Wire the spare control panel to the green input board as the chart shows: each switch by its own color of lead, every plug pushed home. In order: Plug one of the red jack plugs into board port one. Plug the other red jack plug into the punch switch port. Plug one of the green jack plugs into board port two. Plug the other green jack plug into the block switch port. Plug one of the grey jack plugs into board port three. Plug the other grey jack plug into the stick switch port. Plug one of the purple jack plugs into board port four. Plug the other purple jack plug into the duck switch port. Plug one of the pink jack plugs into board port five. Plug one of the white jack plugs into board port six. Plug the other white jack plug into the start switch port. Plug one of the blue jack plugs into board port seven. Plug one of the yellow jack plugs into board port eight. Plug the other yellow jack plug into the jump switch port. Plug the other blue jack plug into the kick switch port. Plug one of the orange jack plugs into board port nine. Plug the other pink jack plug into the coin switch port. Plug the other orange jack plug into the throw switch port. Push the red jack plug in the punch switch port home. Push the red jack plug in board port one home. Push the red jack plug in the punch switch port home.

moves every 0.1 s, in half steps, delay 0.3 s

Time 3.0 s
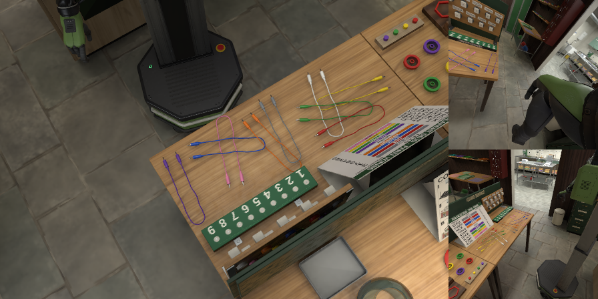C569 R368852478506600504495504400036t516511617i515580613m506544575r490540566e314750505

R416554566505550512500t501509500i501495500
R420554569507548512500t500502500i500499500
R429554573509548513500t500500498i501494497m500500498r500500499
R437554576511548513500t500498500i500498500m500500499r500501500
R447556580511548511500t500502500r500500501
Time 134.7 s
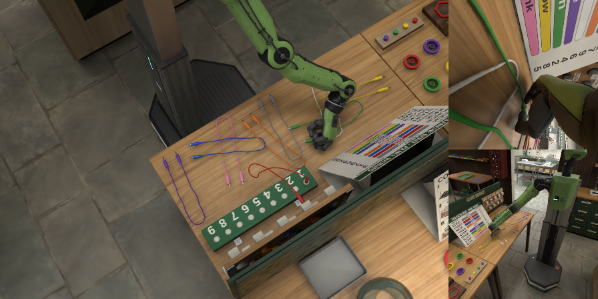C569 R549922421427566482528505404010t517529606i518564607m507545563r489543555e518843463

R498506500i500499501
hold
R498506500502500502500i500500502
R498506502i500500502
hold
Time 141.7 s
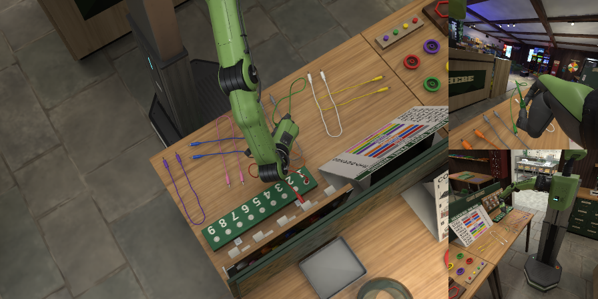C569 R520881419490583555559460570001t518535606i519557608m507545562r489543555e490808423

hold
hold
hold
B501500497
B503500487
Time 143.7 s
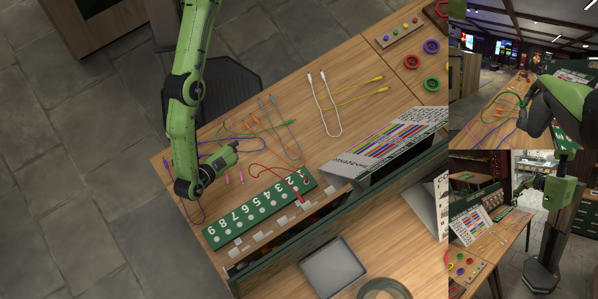C569 R479881400514583554583460539001t518535606i519557607m507545563r489543556e454808416

hold
hold
hold
R500500500
R500508500e500510500
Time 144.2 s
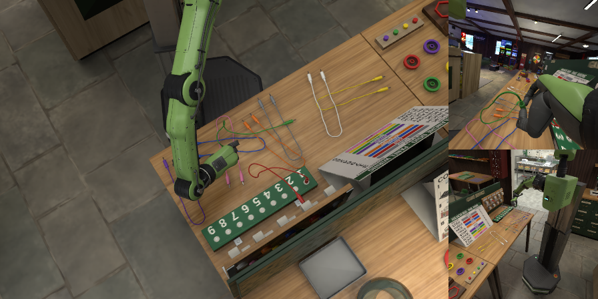C569 R479881400514583554583460539001t518535606i519557607m507545563r489543556e454808416

R500524500e500524500
R500538500e500538500
R500550500t501504498i500497499e498544500
R500558500e496548502
R500556500e498548502
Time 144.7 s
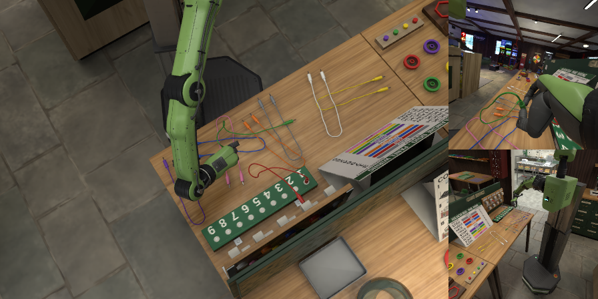C569 R479883400514583554583461539001t518535606i519557607m507545563r489543556e454810416

R500548498e500546500
R500546498e500546500
R500546498e500546500
R500548498e500546500
R500542498e500544500
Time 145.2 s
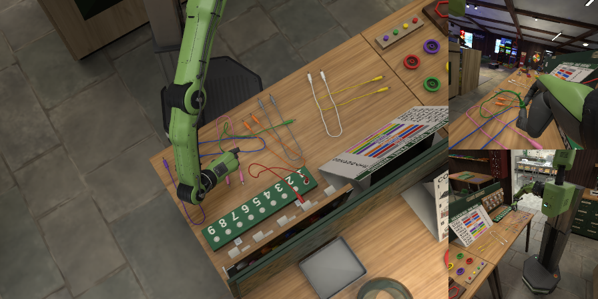C569 R479898400514583554584461539001t518535606i519557607m507545563r489543556e453825416

R500530498e504540498
R500514498e502522500
R500504500
hold
hold
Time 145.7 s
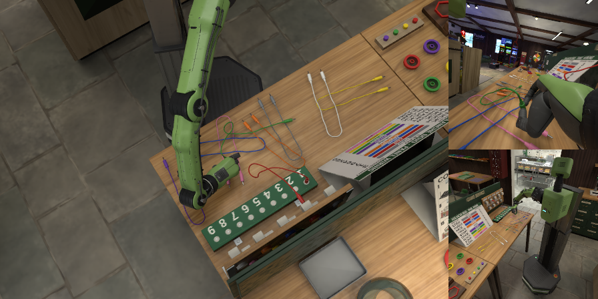C569 R479908400514583554583461539001t518535606i518557607m507545563r489543556e454835416

hold
hold
hold
hold
hold
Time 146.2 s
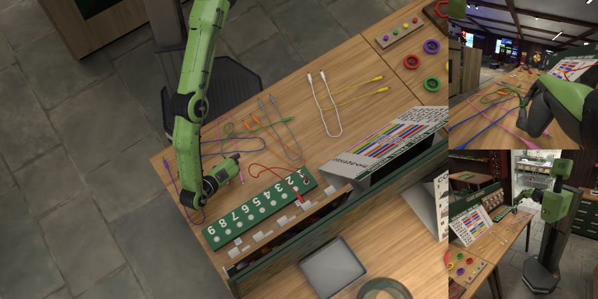C569 R479909400514583554583460539001t518535606i518557608m507545563r489543556e454836416

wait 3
R508488469503516516500
R516478439506532532500
R524480432508542536500
R526492442508544534500t500505498i501495498
R527500452510544535500t500506497i501494497
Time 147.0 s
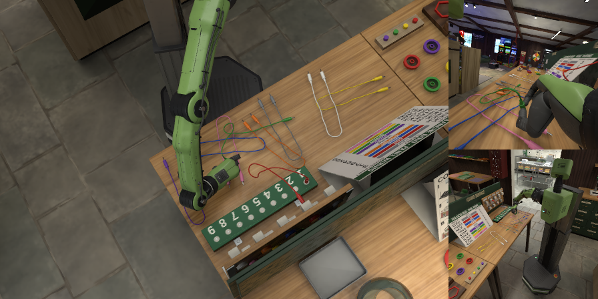C569 R480908397513583555586464535001t518535606i518557608m507545563r489543556e455836416

R529502460512540537500t500507497
R534500464513538539500t501509496i502492496
R539496459508536538500t501507496i502493496m500500499
R545492447502538524500t501508496i501492496
R552490437492540507500t501509496i501491495
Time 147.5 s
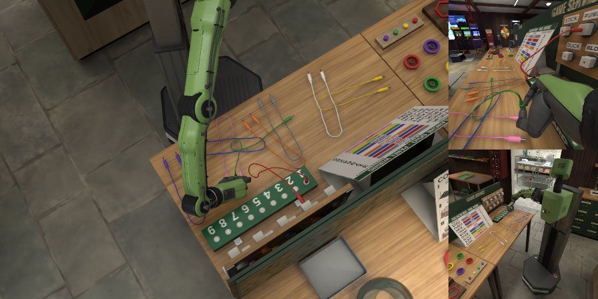C569 R486905383507580559600494496001t518535606i518557608m507545563r489543556e460835414

R556496440487536487500r500500499
R561502454486528475500t501510495
R579506477490518475500
R598506502497508480500
R606506525503498488500t501508496i501492495
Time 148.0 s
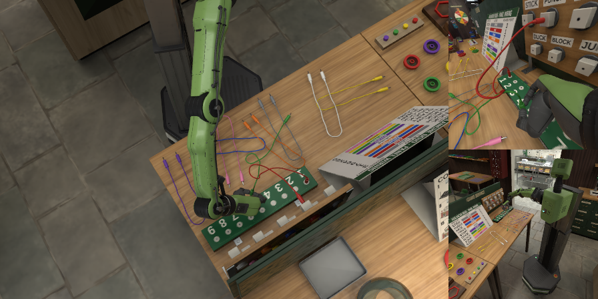C569 R501904367519582555592505460001t518535607i519557608m507545562r489543556e467835413

R601504542508494493500t501509496
R583500545508492495500t501510495i501491494
R563500542506492498500
R536500526t502510495
R513500509502498500500t501507497i501494496
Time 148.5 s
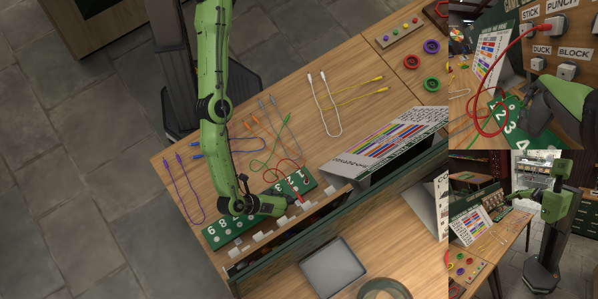C569 R524905370531578554590494457001t517535607i519557608m507545562r489543555e472835413

Rt501504498i501496498
Rm500500501r500500501
hold
hold
Rt501505498i501495497r500499501
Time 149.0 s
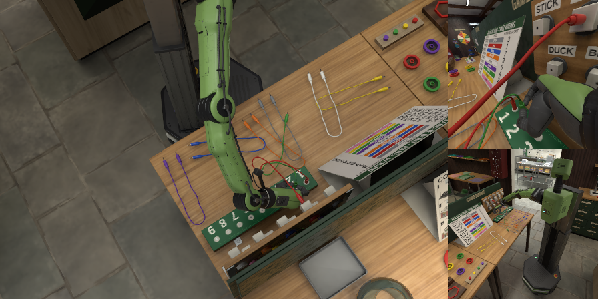C569 R533905376530576558592494460001t518535607i518557608m507545562r489543555e473834412

Rt501508496i501492495m500500501
Rt501510495i501491494
Ri502491495m500500499r500500499
Rr500501499
hold
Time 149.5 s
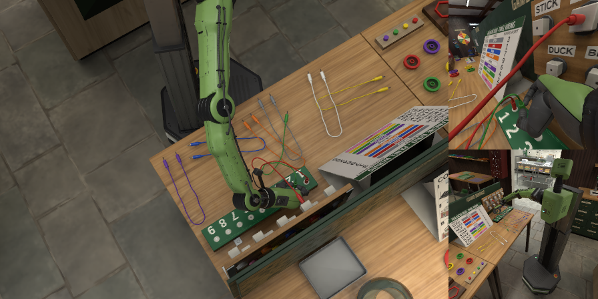C569 R533905376530576558592494460001t518535607i518557608m507545563r490543557e473834412

hold
hold
hold
hold
hold
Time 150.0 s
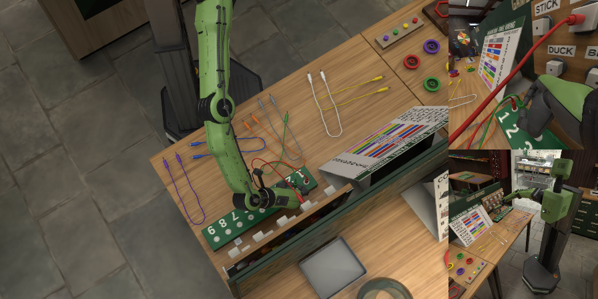C569 R533905376530576558592494460001t518535607i519557608m507545563r489543556e473834412

R504506502504506504500
R506512506506510506500
R506516506504510504500
R502518502502508502500
R500514500500506500500
R500512500500506500500
R500510500
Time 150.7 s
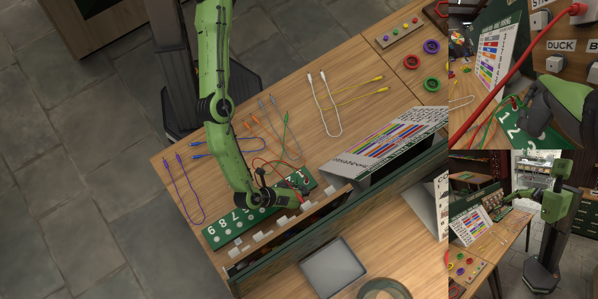C569 R534907377531575559589498455001t518535607i519557608m507545563r490543556e472834412

R500510500500504500500
R498508498500506500500
R498508496
hold
hold
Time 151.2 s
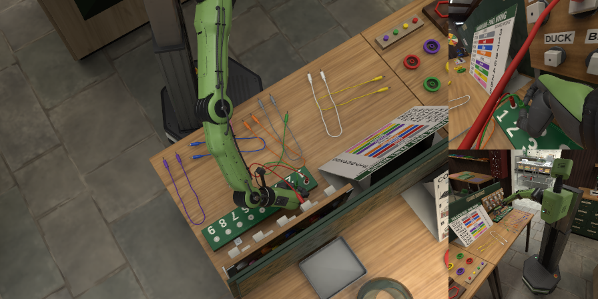C569 R534911377534575557587498451001t518535607i519557608m507545563r490543556e471836413

R500502500500500500500t502512494i502489493
Rt502514493i502487492
Rt501513493i501488492
Rt501514492i500487491
Rt502517490i502485490
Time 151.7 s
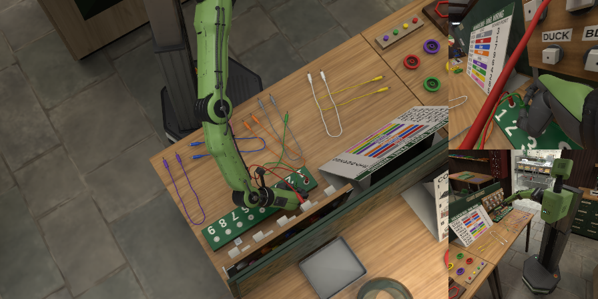C569 R534911376535575556586498449001t518535607i520557608m507545563r490543556e471837414

Rt503519488i503483488
Rt502517490i502485490
Rt503519488i504483488
Ri503483489
R500500500t502518489i503484489
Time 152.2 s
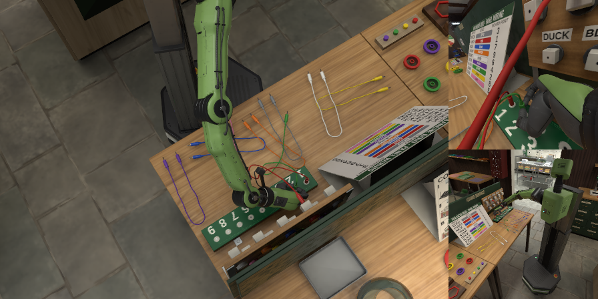C569 R534911376535575556586498449001t518535607i519557608m507545563r490543556e471837414

Rt502520487i504483488
Rt502520488r500500499
R498504498500502500500t502515491i503487492m500501498r500501498
R496510498500504500500t501510494i502491495
R498510500t501512493i502489494m500500499
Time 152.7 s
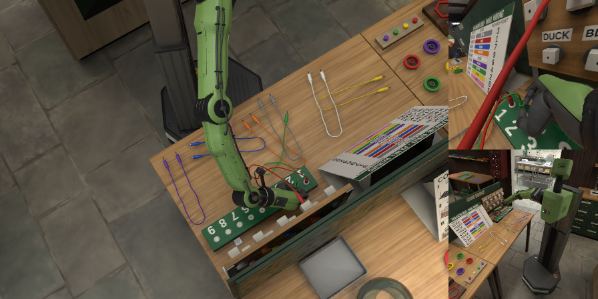C569 R534911376535575556586498449001t518535607i519557608m507545563r490543556e471837414

R498510504t501514492i503488492m500499501r500500501
R500508502500502500500t501516491i503486491
R502510500500504500500t502518489i504484490
R500510500t502520488i504483489m500500501
R498510500500502500500t501521487i504482488r500499500
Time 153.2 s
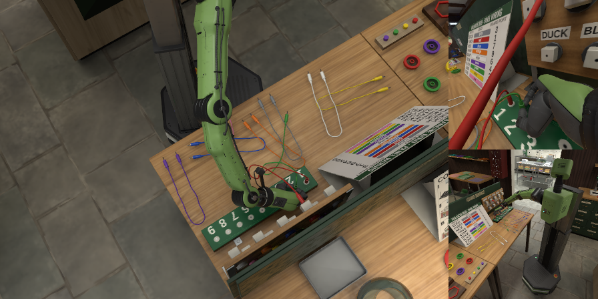C569 R534913376536575556585498448001t519535607i518557607m507545561r490544554e471837414

R498512500
R498512502500502502500
R500510502
R500508500500502500500
hold
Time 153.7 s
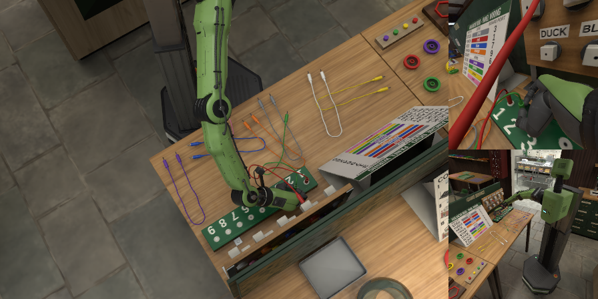C569 R534913376537575554584498446001t519535607i519557607m507545563r490543555e470838414

hold
R500504500t500512494i502489494
R498502498t500501500i500499500
R485498485498502500500t500499500i500501500
R468496468496504500500t500497500i500503500
R443490458494506500500t500493502i499507500m500499502r500499502
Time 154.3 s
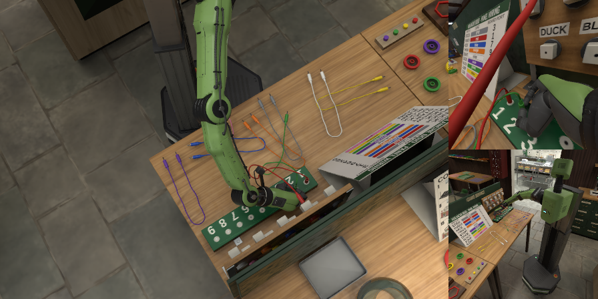C569 R534914376538575554584498445001t519535607i519557607m507545563r490543555e470839414

R421486451494506502500t499496500m500499506r500499505
R401484456495504508500m500498507r500498507
R390482465497500514500m500499507r500498506
R387474483499492518500m500500505r500499505
R392466503503480520500
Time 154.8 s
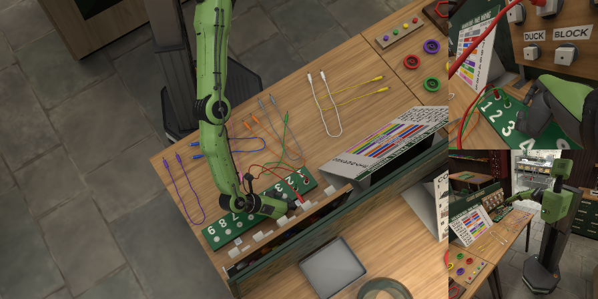C569 R522912367539578550581497442008t519530608i518563607m507544565r490542558e470840415

R404456530507464518500m499501502r500500502
R413448552511452511500
R426440559512444505500m500500501
R436434558512440499500
R453428549512440495500
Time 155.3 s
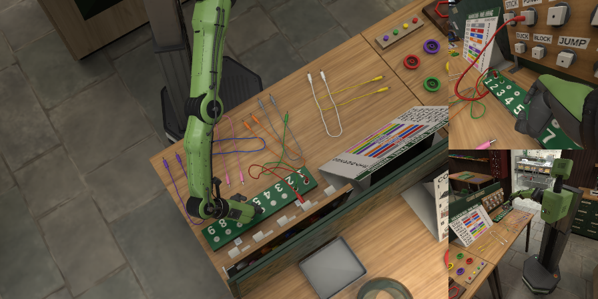C569 R493905365520582554588509453008t518530607i518564608m506543573r490540565e464836414

R472422538510440493500
R504424526505442490500
R533430518503444484500
R567436508499452484500
R592442500495458488500
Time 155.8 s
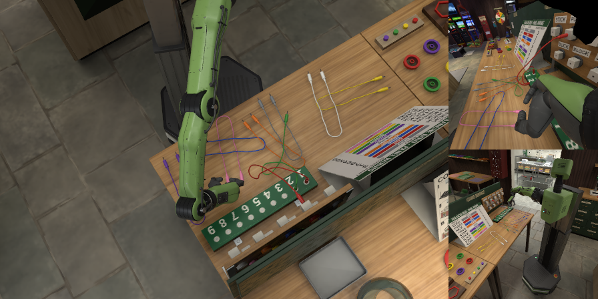C569 R476885379487577562599510509008t518530607i518564608m506543574r490540566e465825410

R610450501491460489500
R619456510491460485500
R618462522494458476500
R610466535500458468500
R599472542504458462500
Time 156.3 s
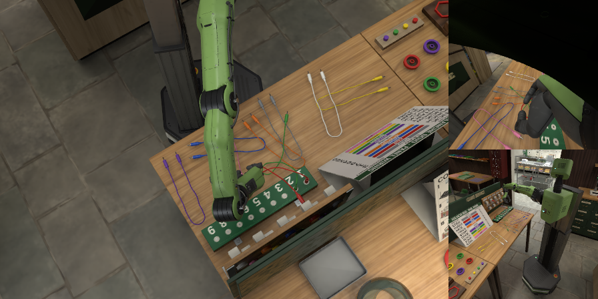C569 R497870379472582550587499549008t518530607i518564608m506543574r490540566e483815409

R589474546505460458500
R579476547505460458500
R569476548505458458500
R563478550503454460500
R559482550502452464500
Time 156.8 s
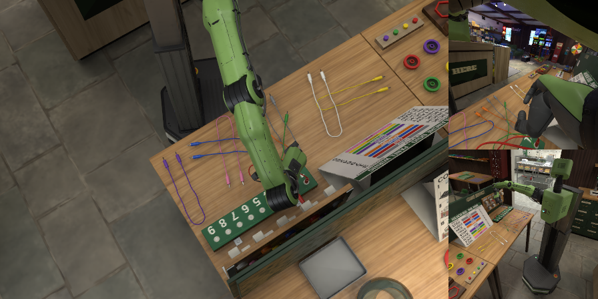C569 R523863387481589541561478576008t518530607i518564608m506543574r490540566e494809410

R560486554500452466500
R560488562500452466500
R563492570502452466500
R561494580504454464500
R558494588506452464500
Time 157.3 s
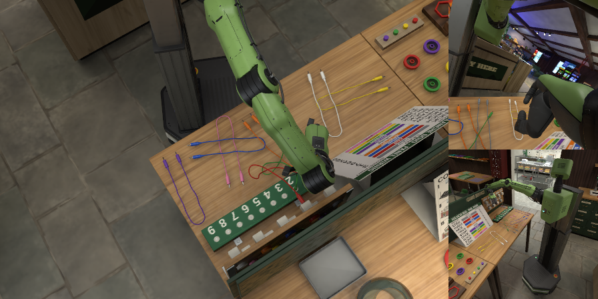C569 R541858400496592538513463592008t518530607i518564608m506543574r490540566e504801413

R550492593508452465500
R542492599508450469500
R537490600508450471500
R530486598508448471500
R524484595510448473500
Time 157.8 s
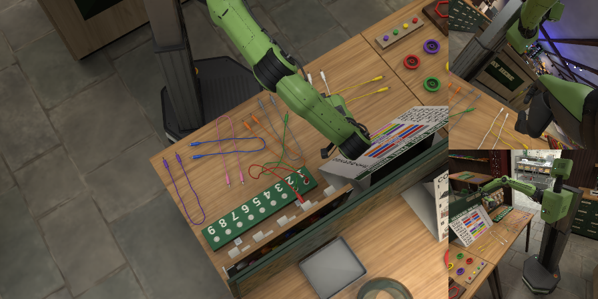C569 R558856422508590542460464584008t518530607i518564608m506543574r490540566e515791419

R518482589510446475500
R513482579511450479500
R505488550507468488500
R501496518
hold
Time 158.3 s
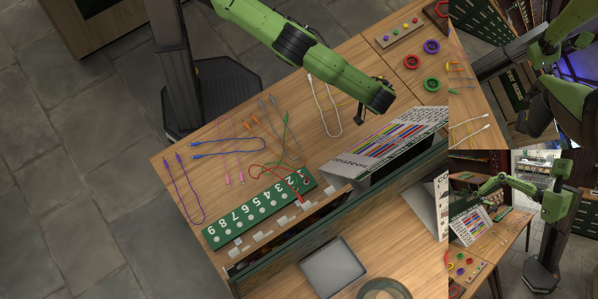C569 R566852448507584553418475551008t518530607i518564608m506543574r490540566e528780431

R498500496
hold
hold
B496500499
B484500497
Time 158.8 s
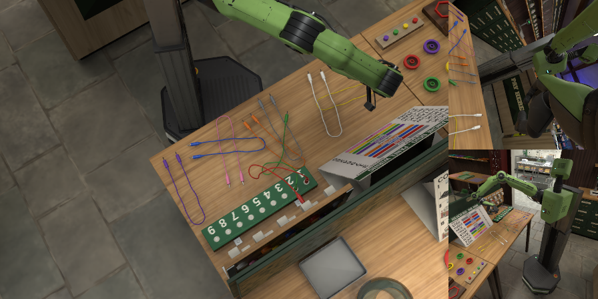C569 R567851454504582557410478538008t518530607i518564608m506543574r490540566e532777436

B469500494
B455500491
B448501488
B447501488
B454500491
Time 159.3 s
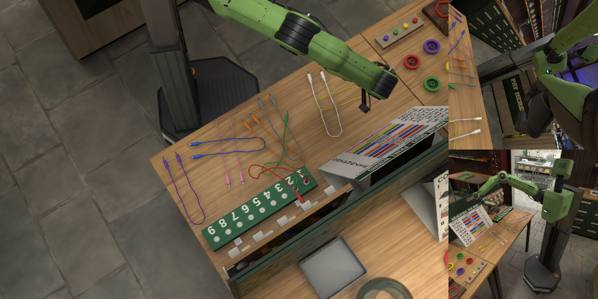C569 R558851452504582556411477539008t518530607i518564608m506543574r490540566e519777433

B466500495
B483500496
hold
hold
hold
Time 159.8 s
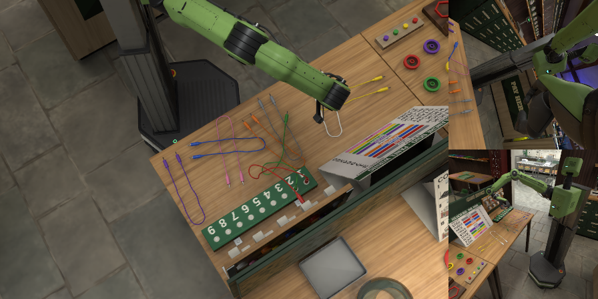C569 R530850446507582556412478542008t518530607i518564608m506543574r490540566e495777429

hold
hold
hold
hold
hold
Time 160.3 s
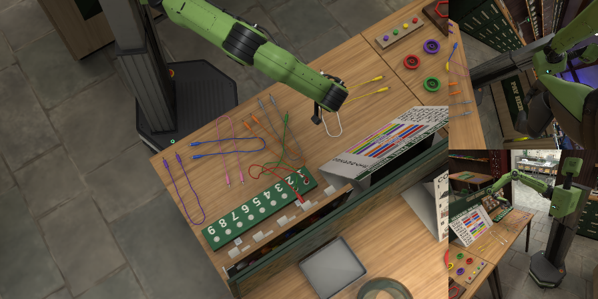C569 R531851446506582556412478542008t518530607i518564608m506543574r490540566e495777429

R500502500
R498510500e500510500
R500520500e500522500
R500530500e500532500
R502538500e500536500
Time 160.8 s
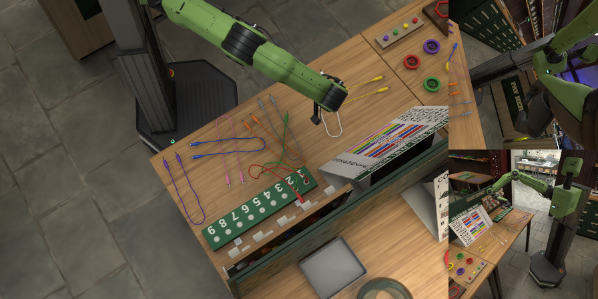C569 R531851446506582556412478543008t518530607i518564608m506543574r490540566e495777429

R500548502e502544500
R500552502e502548500
R500552500e502548500
R500546500e500546500
R500544500e500544500
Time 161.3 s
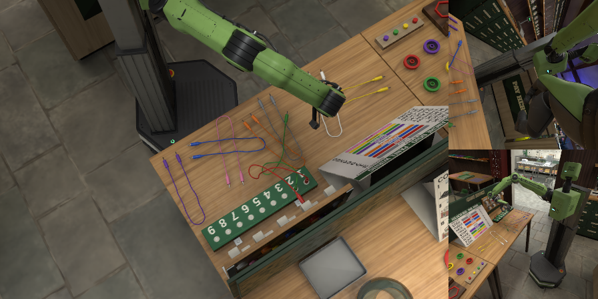C569 R531860446506583556412478543008t518530607i518564608m506543574r490540566e495786429

R500544502e500542500
R500544502e500544500
R502544500e500544500
R502544500e500544500
R500546500e500546500
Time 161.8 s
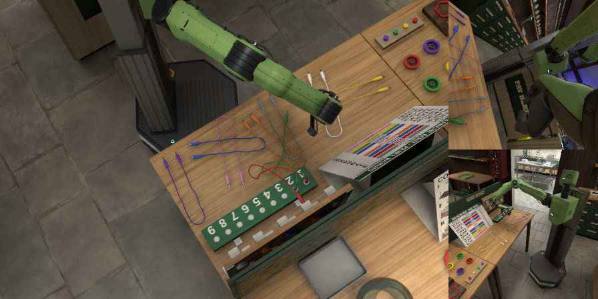C569 R531875446506583556412478543008t518530607i518564608m506543574r490540566e495801429

R500544502e500544500
R500548500e500546500
R500546500e500546500
R500544500e500544500
R500544502e500542500
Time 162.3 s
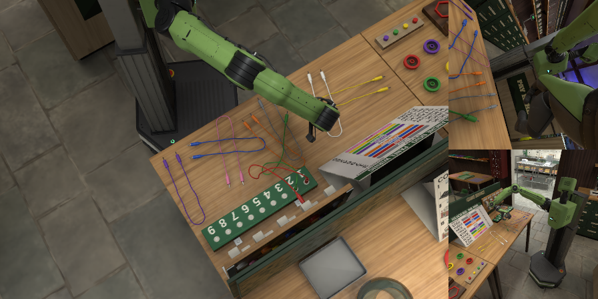C569 R531885446506583556412478542008t518530607i518564608m506543574r490540566e495811429

R500546502e500544500
R500546500e500546500
R502544500e500544500
R502544500e500544500
R500540500e500544500
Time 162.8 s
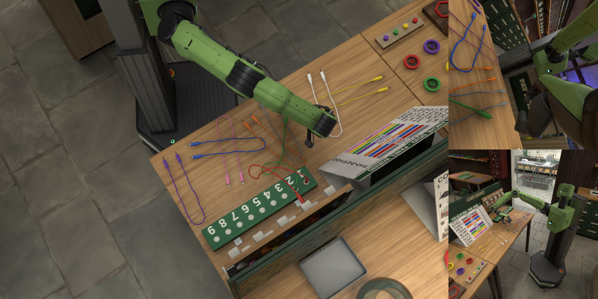C569 R531898446507583556412478543008t518530607i518564608m506543574r490540566e495823429

R500534500e498540500
R500526500e498530500
R500516502e498518500
hold
hold
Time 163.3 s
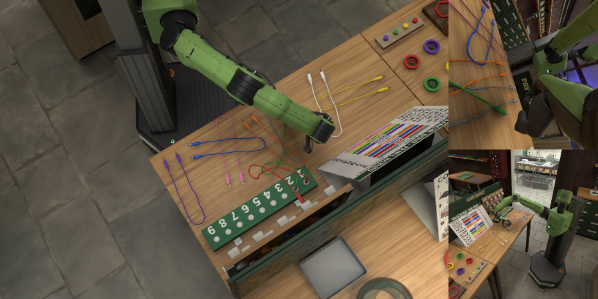C569 R531909446506582556412478542008t518530607i518564608m506543574r490540566e495835429

hold
hold
hold
hold
hold
hold
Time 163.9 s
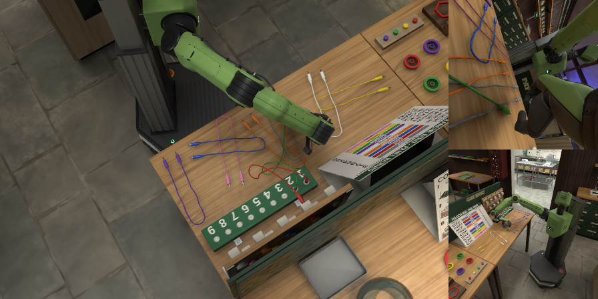C569 R531911446506582556412478543008t518530607i518564608m506543574r490540566e495837429

hold
R500502500502498498500
R498510498515488483500
R494520494530478468500
R492530493533474460500
R494536494530476462500
R496534498516484475500
R498528500
R502520502498498498500
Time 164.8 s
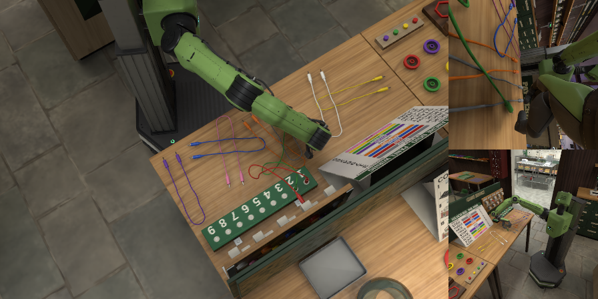C569 R530915445514567573403493525008t518530607i518564608m506543574r490540566e494842426

R504514502496500498500
R508506499496500498500
R512502497494498496500
R514502497494498496500
R514502499494500496500
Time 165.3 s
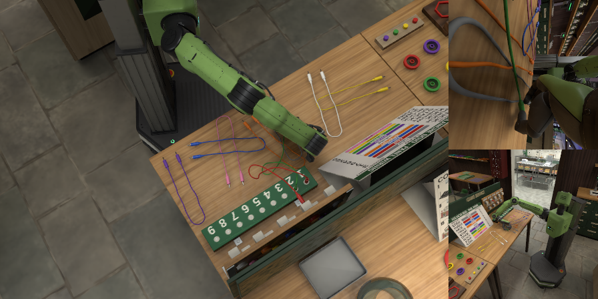C569 R530921445516563576402500520008t518530607i518564608m506543574r490540566e495844427

R510502499
R506504500498500498500i500499500
R502508500
R502510500
Ri500498500
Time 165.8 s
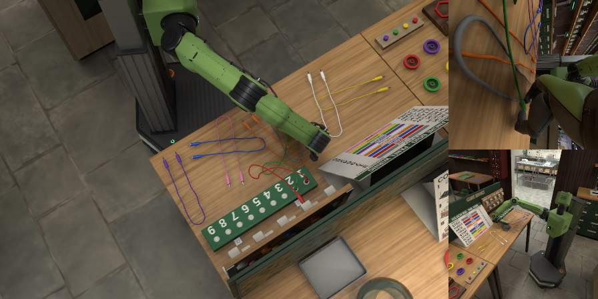C569 R533921445517566573402503519009t518530607i518565608m506543574r490540566e497843428

R502508498500500500500
hold
hold
Ri500497501
hold
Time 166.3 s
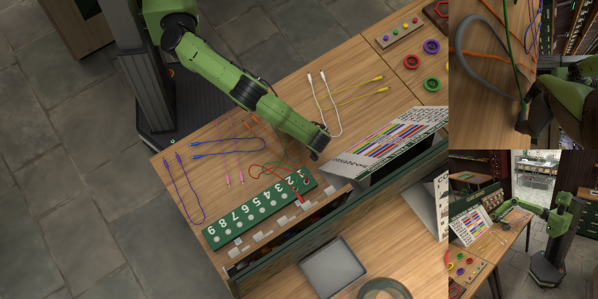C569 R533921445516567572402504519009t518530607i517565608m506543574r490540566e498844429

hold
R502510500
Rt499504500i500498500
R502510500500500498500i500499500
R502512500t500504500
Ri500499500
Ri500499500
Ri500500501
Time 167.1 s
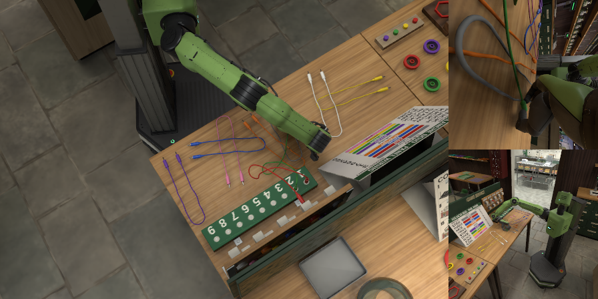C569 R533921445516567572402503518005t517534607i517565608m506543574r490540566e498844429

Rt500498499i500498500
Rt501505496i502492497m500500498r500500498
R502508498t502512492i503485493m500500497r500500497
R502508498t502517490i504481490m500500497
R502506498t499497502i500499501m500500502r500500502
Rt500504499i501492498m500500501r500500501
R502504498t501511494i503485493m500500497r500501498
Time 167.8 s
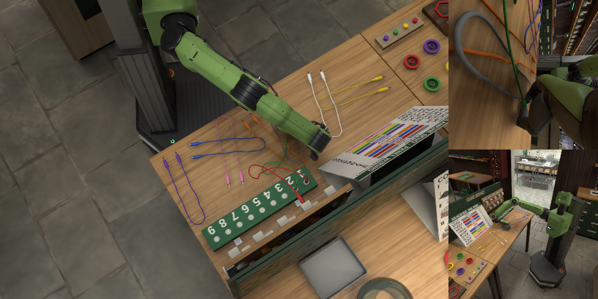C569 R533922445516567572402503518000t519539603i518563606m506543572r490540563e498844429

R502494498502500500500t502515491i504482490m500500497r500500497
R502482500t502515491i504482490m500500497r500500497
R500460500504502502500t502516490i504482489m500500497r500500497
R498444500506502504500m500500497
R498460500i504482489m500500497r500501497
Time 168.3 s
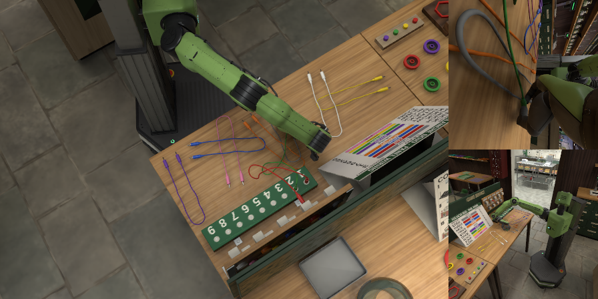C569 R533921445516567573402503519000t519539604i518562607m507543570r490541562e497843429

Rm500500497
hold
Rm500501498r500501498
hold
hold
